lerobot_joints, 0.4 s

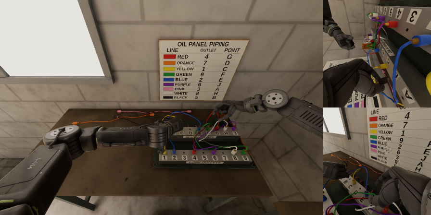R joints 69 74 -71 100 117 -49 8, 509 -258 179, -21 58 -79, 95 31 -3, 17, tips 13 19 104, 13 60 105, 5 36 62, -8 34 56, -18 33 50. L joints 65 24 -87 113 13 -62 9, 515 -58 108, 74 14 -66, -22 98 -4, 5, tips 14 -27 104, 13 -51 106, 6 -37 56, -9 -35 49, -18 -34 45. Torso joints 743. Base. Head 0 42. Camera 137 -2 570, 74 0 -67, 0 -100 0
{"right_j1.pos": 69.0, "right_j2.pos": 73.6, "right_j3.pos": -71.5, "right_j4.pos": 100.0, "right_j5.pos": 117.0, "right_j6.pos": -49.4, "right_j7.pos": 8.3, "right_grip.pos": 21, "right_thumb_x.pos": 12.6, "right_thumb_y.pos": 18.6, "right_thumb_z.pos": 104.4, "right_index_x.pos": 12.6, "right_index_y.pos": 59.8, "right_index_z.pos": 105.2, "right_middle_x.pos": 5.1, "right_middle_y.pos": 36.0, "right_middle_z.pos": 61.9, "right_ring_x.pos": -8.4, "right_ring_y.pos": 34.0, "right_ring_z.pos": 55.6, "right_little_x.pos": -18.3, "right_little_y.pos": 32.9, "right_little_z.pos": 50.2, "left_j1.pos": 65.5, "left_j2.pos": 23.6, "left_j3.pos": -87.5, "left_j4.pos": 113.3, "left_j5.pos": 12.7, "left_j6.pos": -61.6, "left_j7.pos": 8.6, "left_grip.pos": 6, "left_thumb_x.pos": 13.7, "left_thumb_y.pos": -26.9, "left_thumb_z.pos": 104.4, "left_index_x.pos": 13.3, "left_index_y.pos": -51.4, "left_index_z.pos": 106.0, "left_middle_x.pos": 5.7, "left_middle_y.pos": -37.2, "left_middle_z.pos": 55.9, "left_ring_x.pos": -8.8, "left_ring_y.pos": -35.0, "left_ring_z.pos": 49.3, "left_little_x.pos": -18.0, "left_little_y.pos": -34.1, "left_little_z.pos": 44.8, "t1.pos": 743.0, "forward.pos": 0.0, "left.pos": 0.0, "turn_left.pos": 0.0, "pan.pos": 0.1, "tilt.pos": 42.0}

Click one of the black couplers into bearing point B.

{"right_j1.pos": 69.0, "right_j2.pos": 73.6, "right_j3.pos": -71.5, "right_j4.pos": 99.9, "right_j5.pos": 117.1, "right_j6.pos": -49.5, "right_j7.pos": 8.2, "right_grip.pos": 21, "right_thumb_x.pos": 12.5, "right_thumb_y.pos": 18.8, "right_thumb_z.pos": 104.4, "right_index_x.pos": 12.5, "right_index_y.pos": 59.2, "right_index_z.pos": 105.1, "right_middle_x.pos": 5.1, "right_middle_y.pos": 36.2, "right_middle_z.pos": 62.2, "right_ring_x.pos": -8.4, "right_ring_y.pos": 34.0, "right_ring_z.pos": 55.7, "right_little_x.pos": -17.9, "right_little_y.pos": 33.0, "right_little_z.pos": 49.5, "left_j1.pos": 66.9, "left_j2.pos": 20.7, "left_j3.pos": -89.5, "left_j4.pos": 110.5, "left_j5.pos": 13.6, "left_j6.pos": -64.5, "left_j7.pos": 5.7, "left_grip.pos": 0, "left_thumb_x.pos": 14.2, "left_thumb_y.pos": -33.7, "left_thumb_z.pos": 103.1, "left_index_x.pos": 14.3, "left_index_y.pos": -44.3, "left_index_z.pos": 103.9, "left_middle_x.pos": 5.6, "left_middle_y.pos": -37.4, "left_middle_z.pos": 56.1, "left_ring_x.pos": -8.9, "left_ring_y.pos": -34.8, "left_ring_z.pos": 49.9, "left_little_x.pos": -17.8, "left_little_y.pos": -34.2, "left_little_z.pos": 45.4, "t1.pos": 743.0, "forward.pos": -0.1, "left.pos": -0.2, "turn_left.pos": 0.0, "pan.pos": 0.0, "tilt.pos": 42.0}
